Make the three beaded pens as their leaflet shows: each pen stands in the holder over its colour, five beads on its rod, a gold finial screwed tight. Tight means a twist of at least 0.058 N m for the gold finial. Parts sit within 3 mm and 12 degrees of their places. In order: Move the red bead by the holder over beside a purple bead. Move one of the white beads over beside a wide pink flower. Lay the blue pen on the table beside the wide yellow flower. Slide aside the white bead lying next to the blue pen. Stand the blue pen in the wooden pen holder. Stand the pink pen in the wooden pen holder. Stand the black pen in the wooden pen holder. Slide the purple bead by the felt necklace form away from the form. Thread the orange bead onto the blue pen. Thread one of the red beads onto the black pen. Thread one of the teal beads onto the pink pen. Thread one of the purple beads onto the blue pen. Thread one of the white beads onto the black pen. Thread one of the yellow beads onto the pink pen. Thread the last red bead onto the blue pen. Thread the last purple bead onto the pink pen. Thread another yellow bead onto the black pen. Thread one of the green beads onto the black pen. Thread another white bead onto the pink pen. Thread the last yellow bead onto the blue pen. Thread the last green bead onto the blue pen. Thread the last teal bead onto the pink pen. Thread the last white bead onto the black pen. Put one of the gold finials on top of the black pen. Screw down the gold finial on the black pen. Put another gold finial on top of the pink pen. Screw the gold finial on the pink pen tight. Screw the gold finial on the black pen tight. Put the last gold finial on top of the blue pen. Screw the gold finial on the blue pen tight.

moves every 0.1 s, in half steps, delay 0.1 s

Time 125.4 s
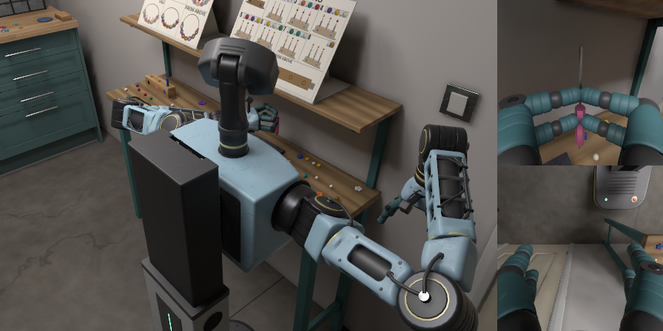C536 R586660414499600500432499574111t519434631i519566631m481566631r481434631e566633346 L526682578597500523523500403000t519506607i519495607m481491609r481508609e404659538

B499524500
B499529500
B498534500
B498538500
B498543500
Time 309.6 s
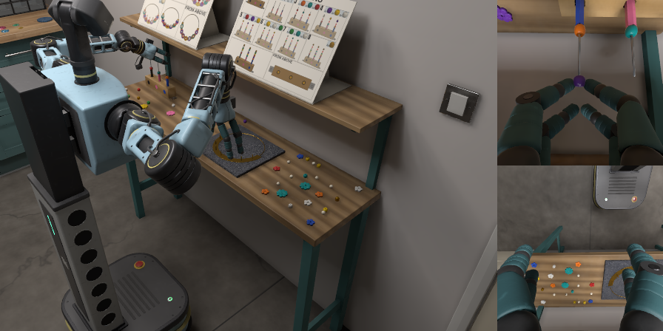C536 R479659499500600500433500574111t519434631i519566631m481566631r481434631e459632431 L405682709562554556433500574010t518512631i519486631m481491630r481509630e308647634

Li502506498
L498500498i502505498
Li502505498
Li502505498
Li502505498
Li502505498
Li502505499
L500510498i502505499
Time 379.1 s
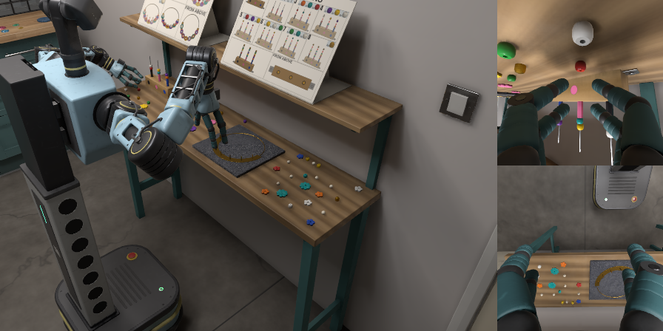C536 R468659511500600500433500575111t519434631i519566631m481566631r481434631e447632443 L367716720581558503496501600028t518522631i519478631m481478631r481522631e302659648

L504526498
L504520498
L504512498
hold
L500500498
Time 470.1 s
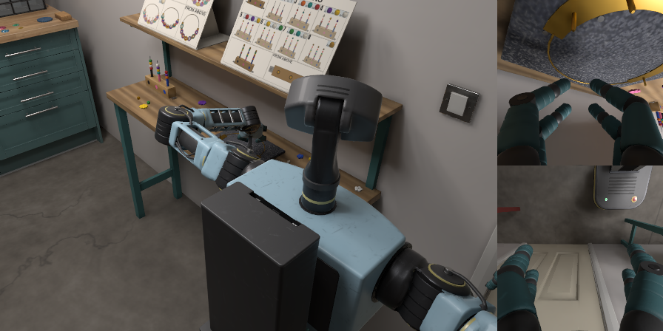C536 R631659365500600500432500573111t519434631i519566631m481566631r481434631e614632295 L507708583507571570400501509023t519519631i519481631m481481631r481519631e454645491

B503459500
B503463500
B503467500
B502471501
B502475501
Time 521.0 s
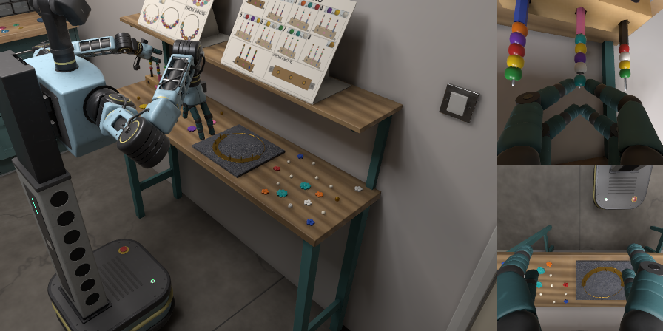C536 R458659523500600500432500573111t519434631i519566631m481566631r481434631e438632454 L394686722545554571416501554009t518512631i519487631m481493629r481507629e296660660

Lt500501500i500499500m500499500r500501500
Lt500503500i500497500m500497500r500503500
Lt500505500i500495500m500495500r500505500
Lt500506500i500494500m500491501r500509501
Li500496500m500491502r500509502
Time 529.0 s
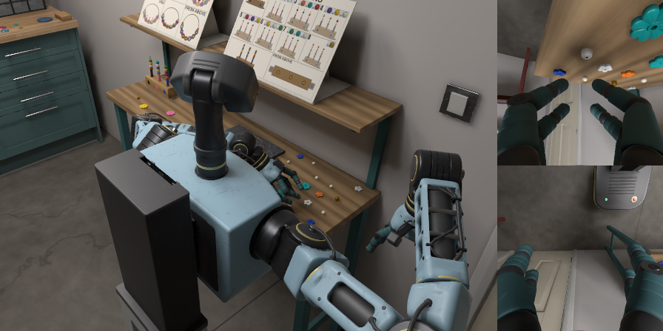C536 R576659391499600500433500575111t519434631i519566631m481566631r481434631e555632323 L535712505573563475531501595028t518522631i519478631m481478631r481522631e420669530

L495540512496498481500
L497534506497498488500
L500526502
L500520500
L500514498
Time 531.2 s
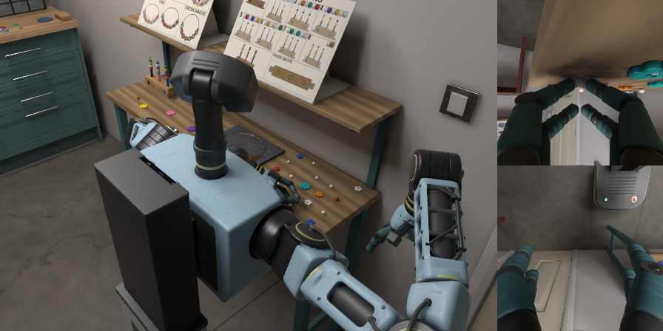C536 R575659392500600500433500575111t519434631i519566631m481566631r481434631e555632323 L534720507580555474531500595011t518513630i519487630m481491629r481509629e417671528

L490456519500496498500
L484446541500490498500
L477438568500482496500
L473434592498476496500
L471432610498470496500t500496499i500506498m500502500r500498500
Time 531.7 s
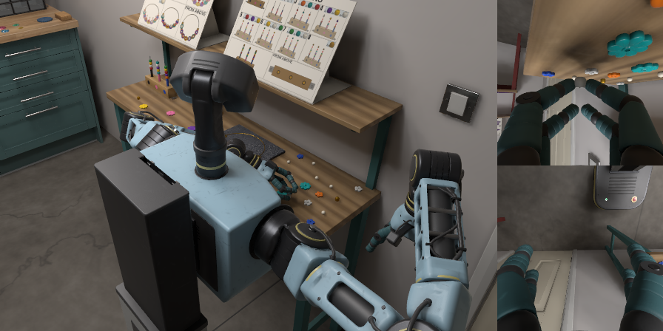C536 R575659391500600500433500575111t519434631i519566631m481566631r481434631e555632323 L532711515582554479524500597011t518513630i519487631m481491629r481509629e411663529

L470432618499468494500i500507497m500502499r500498499
L467432621501466494500t500495499i500508497m500503499r500497499
L467432623501466494500m500503499r500497499
L467432621501466494500
L467432623501464494500t500495498
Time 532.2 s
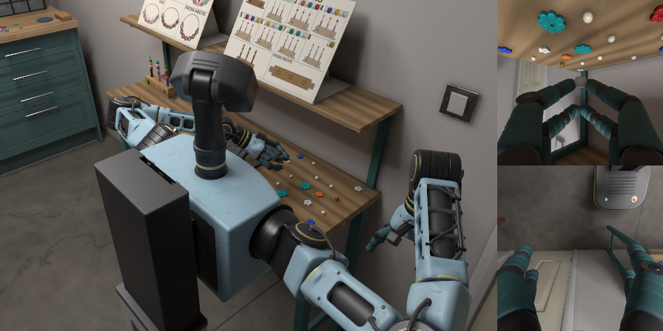C536 R575659392500600500433500575111t519434631i519566631m481566631r481434631e555632323 L526697540586551498502500600010t518513631i519487631m481493629r481507629e405650527

L465432621501464494500
L465432623501464494500
L465432621502466496500
L468434615502468496500
L476452582502476496500
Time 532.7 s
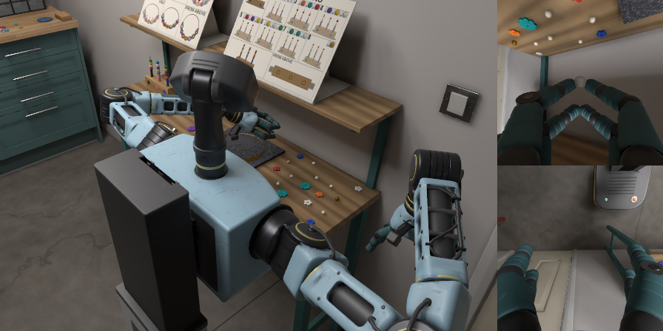C536 R575659392500600500433500575111t519434631i519566631m481566631r481434631e555632323 L519683566586548519478500597009t518513631i519487631m481493629r481507629e402645525

L485474545
hold
L498496504
L498498500500498500500
hold
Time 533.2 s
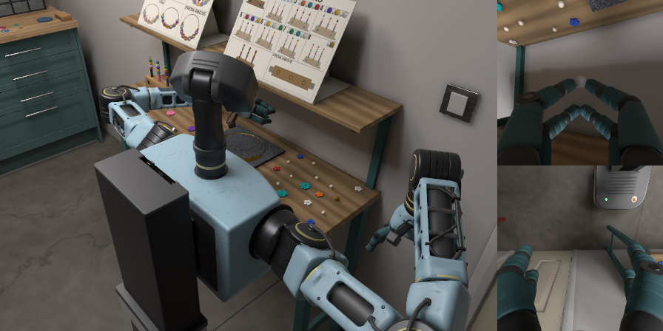C536 R575659392500600500433500575111t519434631i519566631m481566631r481434631e555632323 L517679574584546527470500595009t518513631i519487631m481493629r481507629e402645525

hold
hold
hold
B500501500
B500504500
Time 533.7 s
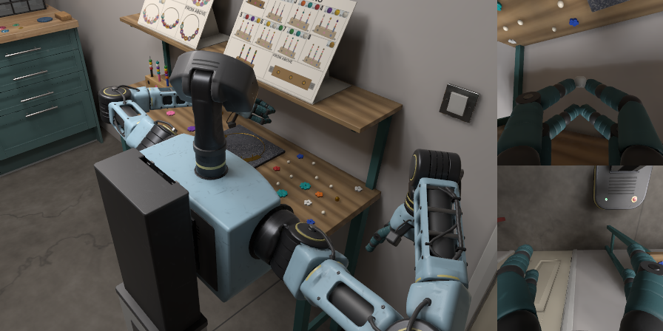C536 R575659392500600500433500575111t519434631i519566631m481566631r481434631e555632323 L517679574584546527469500595009t518513631i519487631m481493629r481507629e402645525

B500509500
L498500500 B500515500
B500521500
B500525500
B500530500
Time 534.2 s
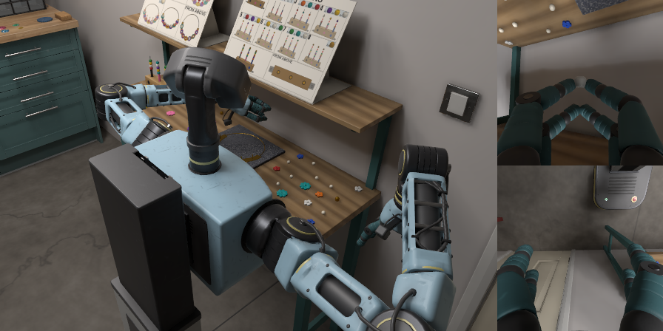C536 R571660397499600500433499575111t519434631i519566631m481566631r481434631e551632328 L512679579584547527469500595009t518513631i519487631m481493629r481507629e398645530

B500534500
B500539500
B500543500
B500548500
B500551500
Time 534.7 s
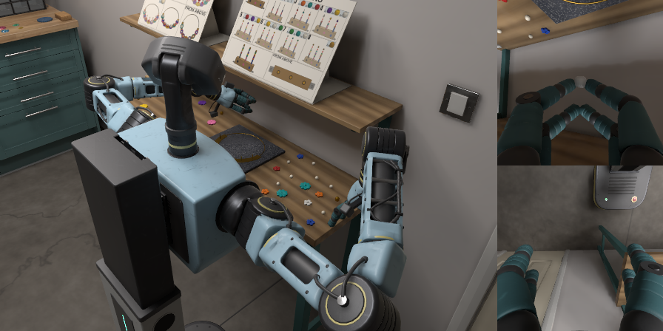C536 R557660412499600500433499575111t519434631i519566631m481566631r481434631e538632342 L499679594584547527469500595009t518513631i519487631m481493629r481507629e386645544

B500555499
B500558499
B500561500
B500563500
B500566500
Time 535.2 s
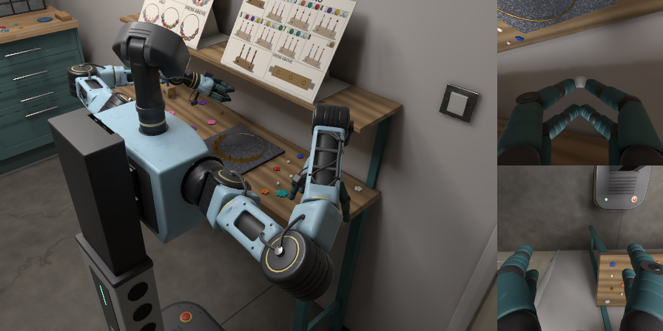C536 R534659437500600500433500575111t519434631i519566631m481566631r481434631e513632369 L476679620584546527469500595009t518513631i519487631m481493629r481507629e361645571

B500568500
B501570500
B501571500
B500572500
B500572499
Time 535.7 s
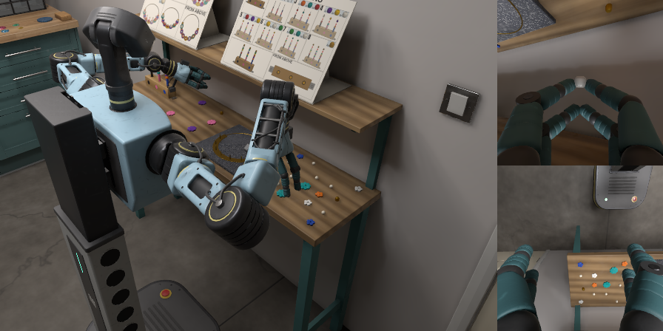C536 R512659463500600500433500575111t519434631i519566631m481566631r481434631e493632392 L454679645584547527469500595009t518513631i519487631m481493629r481507629e341645594

B500572499
B500572500
B500572500
B500571500
B500569500
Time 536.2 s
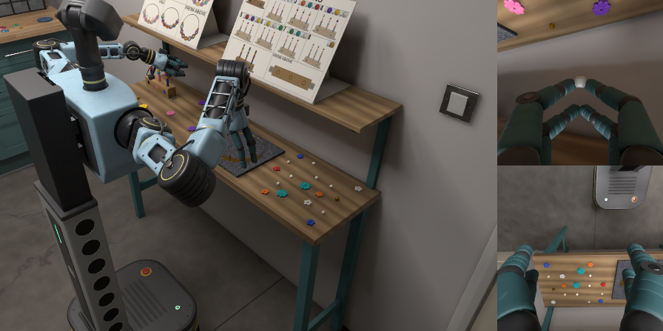C536 R486659491500600500434500575111t519434631i519566631m481566631r481434631e467632420 L428679674584546527470500595009t518513631i519487631m481493629r481507629e316645623

B500568500
B500566499
B500564499
B500561500
B500558500
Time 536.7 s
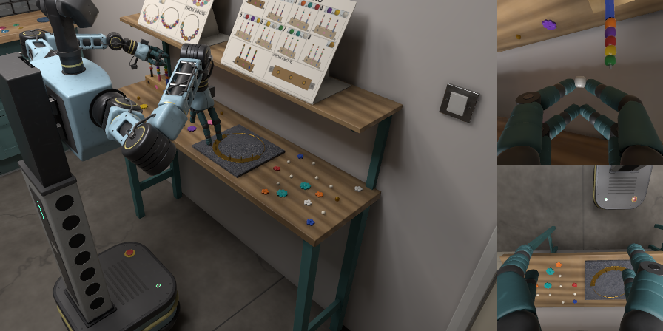C536 R460659520500600500434500575111t519434631i519566631m481566631r481434631e439632452 L402679703584546527470500595009t518513631i519487631m481493629r481507629e288645655

B500554500
B500550500
B500547500
B500543500
B500539500
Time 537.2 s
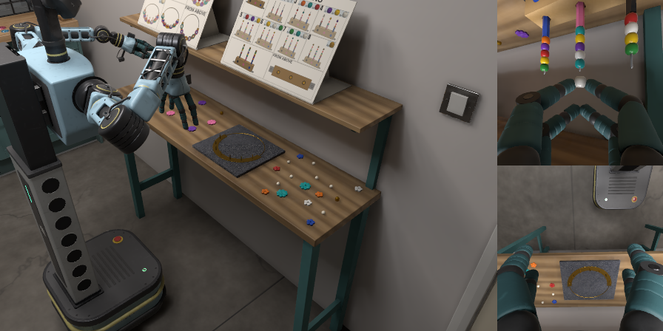C536 R443659539500600500434500575111t519434631i519566631m481566631r481434631e424632469 L386679721584546527470500595009t518513631i519487631m481493629r481507629e273645671

B501534500
B501529500
B500525500
B500520500
B500515500
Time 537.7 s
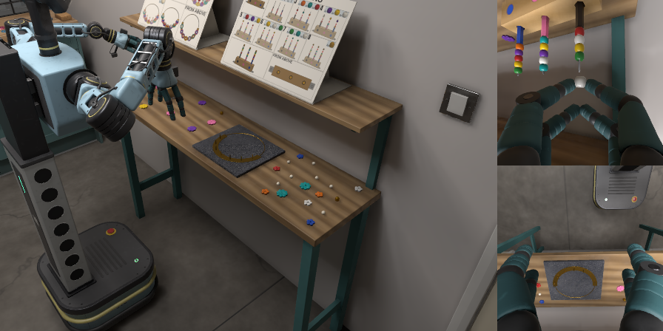C536 R432659552500600500434500575111t519434631i519566631m481566631r481434631e411632483 L375679734584546527470500595009t518513631i519487631m481493629r481507629e260645686

Li500509497 B500509500
hold
hold
hold
hold
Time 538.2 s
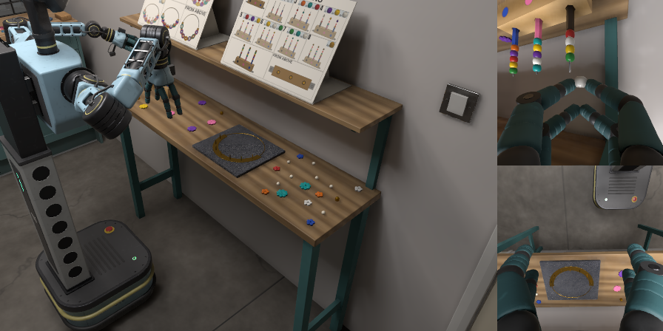C536 R431659553500600500434500575111t519434631i519566631m481566631r481434631e410632485 L373679736584546527470500595009t518513631i519488631m481493629r481507629e258645688

hold
L526500519
L551500533500498502500
L551500531
L530500519
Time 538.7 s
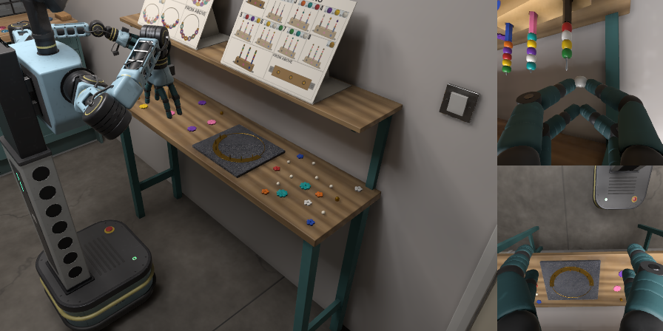C536 R431659553500600500434500575111t519434631i519566631m481566631r481434631e410632485 L379679740584547527470500595009t518513631i519488631m481493629r481507629e264653691

hold
hold
hold
hold
L503504492500486502500
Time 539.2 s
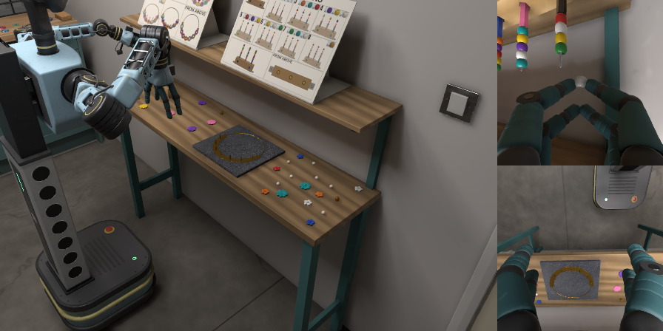C536 R431659553500600500434500575111t519434631i519566631m481566631r481434631e410632485 L381679740584547527469500595009t518513631i519488631m481493629r481507629e266654692

L508504485497470506500
L508504477497458508500
L511502475495452506500
L510502477495450506500
L510500479495452506500
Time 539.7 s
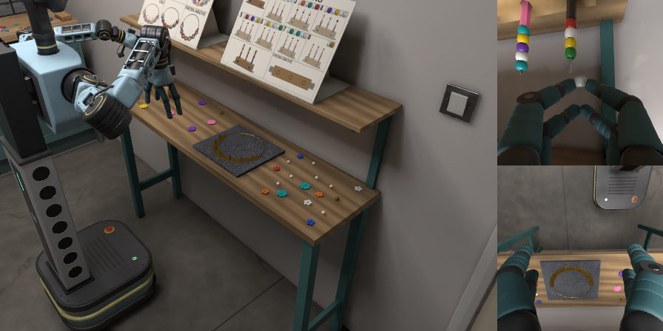C536 R431659553500600500434500575111t519434631i519566631m481566631r481434631e410632485 L382681737572552546446500584009t518513631i519488631m481493629r481507629e269657693

L508498485498466504500
L503498492500480502500
hold
hold
L498500498
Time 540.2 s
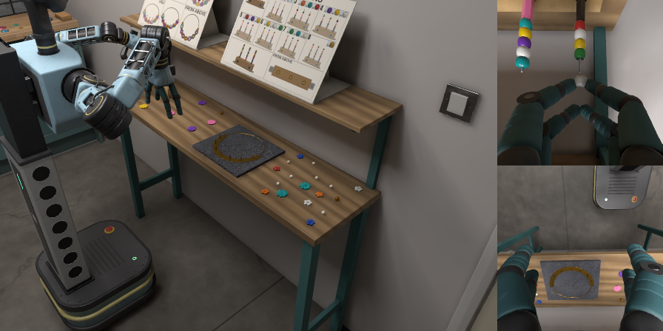C536 R431659553500600500434500575111t519434631i519566631m481566631r481434631e410632485 L383681736563554556433500575009t518513631i519488631m481493629r481507629e273661694

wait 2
L500500498
L500504498498502500500
L500506498
L498508498
hold
L498502498
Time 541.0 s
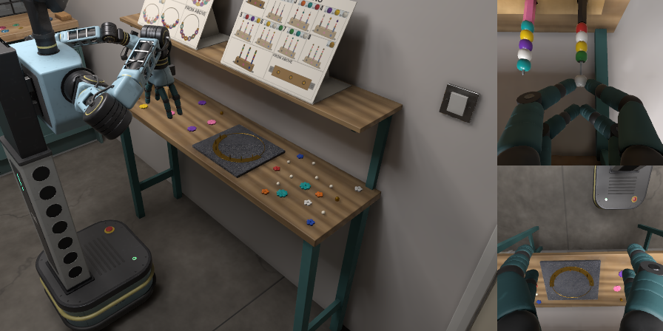C536 R431659553500600500434500575111t519434631i519566631m481566631r481434631e410632485 L383682735563554555434501575009t518513631i519488631m481493629r481507629e274662694

hold
hold
L498506498
L498514498500498502500
L496520498
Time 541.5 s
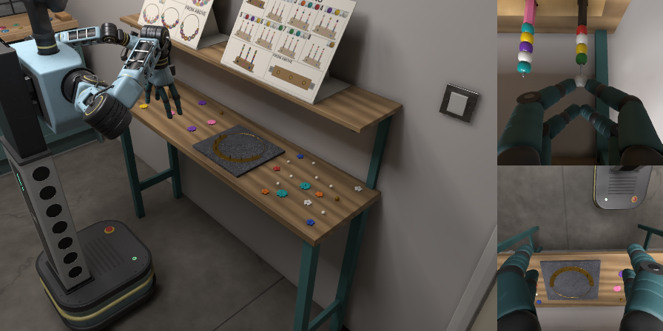C536 R431659553500600500434500575111t519434631i519566631m481566631r481434631e410632485 L383682735563554555434501575009t518513631i519488631m481493629r481507629e273662694

L498518500
L498512500
L498506498t500497499i500506497r500499499
Lt500499500i500502499m500501500r500499500
Lt500501500i500499500m500499500r500501500
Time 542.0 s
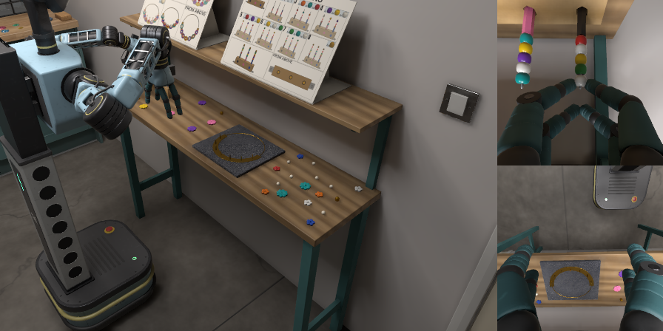C536 R431659553500600500434500575111t519434631i519566631m481566631r481434631e410632485 L383686735562555556433500574009t518513631i519488631m481493629r481507629e274663694

Lt500503500i500497500m500497500r500503500
Lt500505500i500495500m500494500r500505500
Lt500506500i500494500m500491501r500509501
Lt500503500m500491501r500509501
Lm500493501r500507501
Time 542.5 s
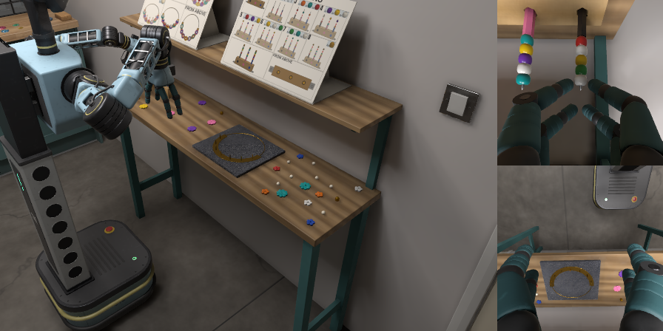C536 R431659553500600500434500575111t519434631i519566631m481566631r481434631e410632485 L383686735562555556433500574019t518518631i519483631m481488629r481512629e273663694

L496498498m500496501r500504501
L480496482
L463494466t500503500i500497500m500496501r500504501
L453498453500506500500
L455506447500512502500
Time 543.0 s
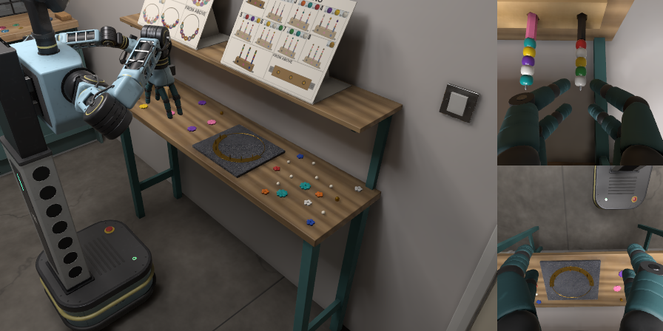C536 R431659553499600500434500575111t519434631i519566631m481566631r481434631e410632485 L380685732562555556433500574025t518521631i519479631m481480631r481520631e268659692

L464522440498522504500
L472534437495532506500
L480544436495540506500
L483550434495544506500
L485552432495546508500
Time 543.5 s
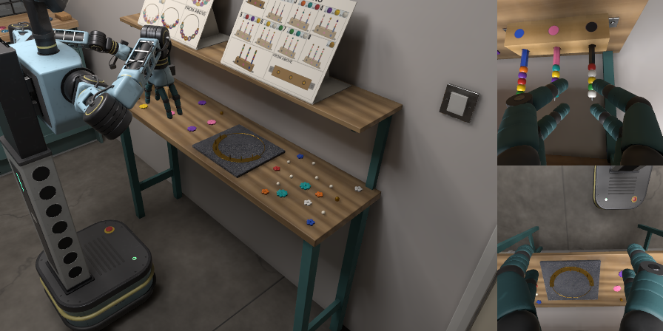C536 R431659553500600500434500575111t519434631i519566631m481566631r481434631e410632485 L374690721569557545446500584029t518522631i519478631m481478631r481522631e261649689

L485554432495546508500
L487554432497548508500
L487554432497548508500
L487552432497548508500
L488550436497544508500
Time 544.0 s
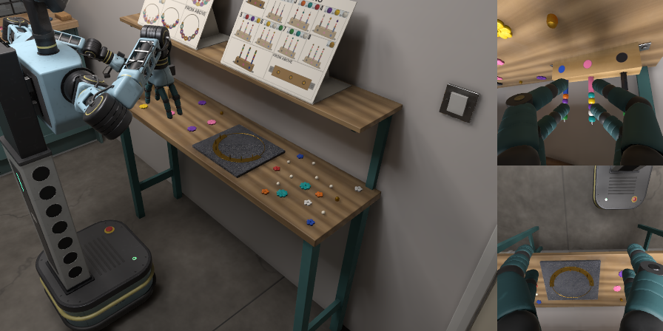C536 R431659553500600500434500575111t519434631i519566631m481566631r481434631e410632485 L372701707576562519476500597029t518522631i519478631m481478631r481522631e257644687

L491536453500532504500
L495518473500518502500
L497506488
hold
hold
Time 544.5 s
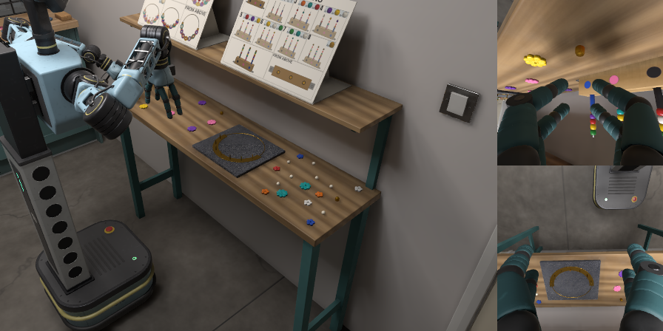C536 R431659553500600500434500575111t519434631i519566631m481566631r481434631e410632485 L370708698577564503496500600029t518522631i519478631m481478631r481522631e258644687

hold
L502518500499500490500
L504536500500500480500
L504550500500500476500
L502548500500500476500
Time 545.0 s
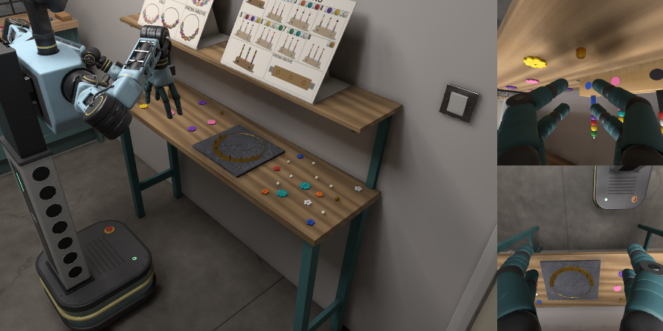C536 R431659553500600500434500575111t519434631i519566631m481566631r481434631e410632485 L371711698580559503496500600029t518522631i519478631m481478631r481522631e258647687

L502542498500500482500
L502534498499500488500
L502526500501500492500
L502522500
hold
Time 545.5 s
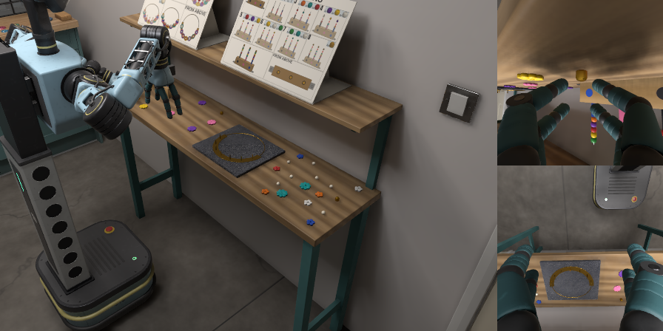C536 R431659553500600500434500575111t519434631i519566631m481566631r481434631e410632485 L372719698586551503497501600029t518522631i519478631m481478631r481522631e259652688

hold
hold
hold
L498500500t500490500i500510500m500505500r500495500
hold
Lt500495500i500505500m500505500r500495500
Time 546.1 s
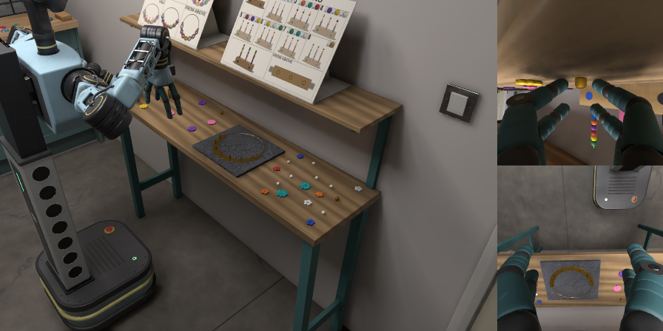C536 R431659553500600500434500575111t519434631i519566631m481566631r481434631e410632485 L372720698587550503497501600020t518518631i519482631m481480631r481520631e259654688

Lt500496500i500504500m500505500r500495500
Lm500505500r500495500
Lt500498499m500502499r500498499
Lt500495498i500508497m500506497r500494497
L500500500t500493497i500512495m500510496r500490496
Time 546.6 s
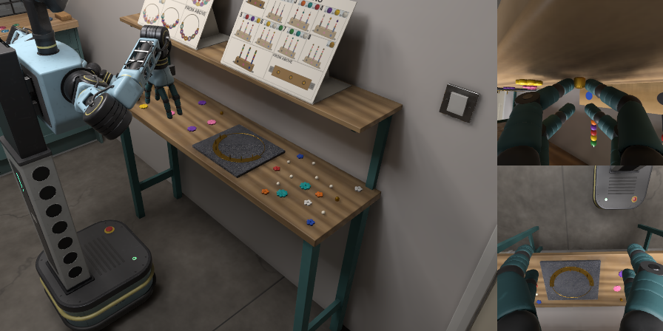C536 R431659553500600500434500575111t519434631i519566631m481566631r481434631e410632485 L372720698587550503497501600011t518513631i519486631m481486631r481514631e259654688

hold
Li500510496m500505498r500496498
Lt500497499i500506498m500498501r500502501
Li500505498m500497501r500503501
L498498500t500498499r500503501
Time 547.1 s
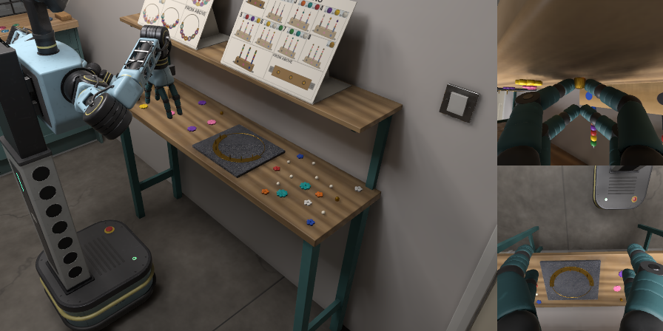C536 R431659553500600500434500575111t519434631i519566631m481566631r481434631e410632485 L372721698587550503497501600009t518512631i519487631m481492629r481508628e259654688

L498488500i500505499m500498501r500502501
L496476502
L491462513500496500500
L483454528500492500500
L476448554500484500500
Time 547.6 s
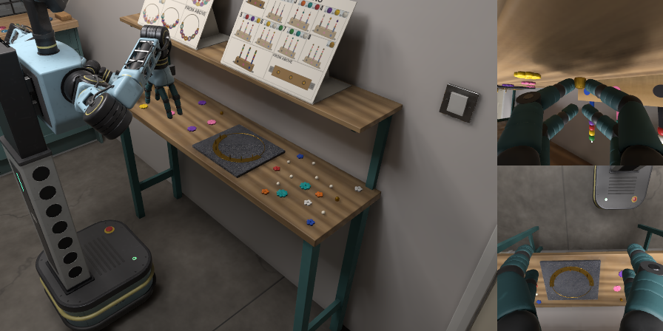C536 R431659553500600500434500575111t519434631i519566631m481566631r481434631e410632485 L371716700586550504495500600010t518513631i519487631m481490629r481510629e258649687

Re502500500 L470446577500476500500e483452486
L466446597500470500500
L463446609500466500500
L460446615502464500500
L458446616502464500500
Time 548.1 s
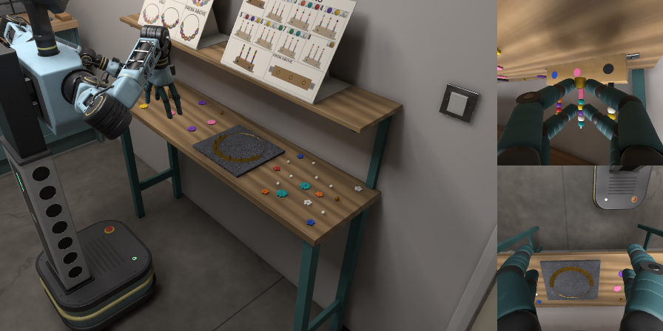C536 R431659553500600500434500575111t519434631i519566631m481566631r481434631e410632485 L365706717584551519478501597010t518513631i519487631m481490629r481510629e256642685

L458446616502464498500
L458446616500464498500t500496500i500506498m500501500r500499500
L460444617500464498500t500496499i500507497m500502499r500498499
L460444619500464500500t500495499i500508497m500503499r500497499
L460444619502464500500t500494498i500509497m500504499r500496499
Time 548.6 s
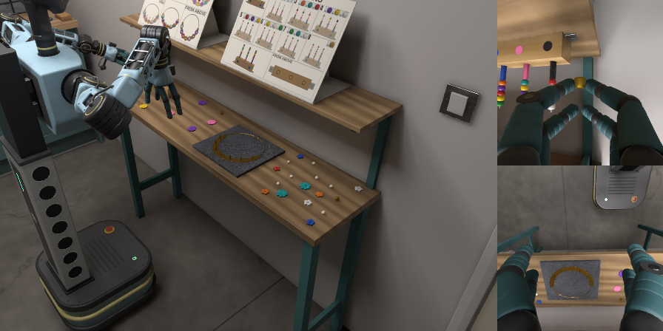C536 R431659553500600500434500575111t519434631i519566631m481566631r481434631e410632485 L356694744576550541452501588009t518512631i519487631m481491629r481509629e254639683

L460446617502464500500m500503499
L460446617502464500500
L460446617500464500500
L460446617500462500500
L463448609500464500500
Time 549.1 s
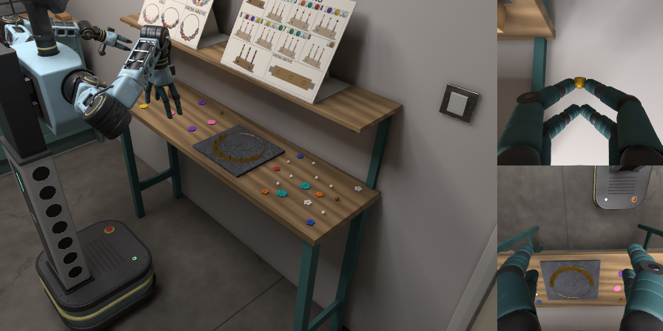C536 R431659553500600500434500575111t519434631i519566631m481566631r481434631e410632485 L349685766565551557434501575009t518512631i519487631m481493629r481507629e256642685

L472462578502474500500
L484478543
hold
Lt500495498i500508497m500499500r500500499
Lt500497499i500506498m500498501r500502501
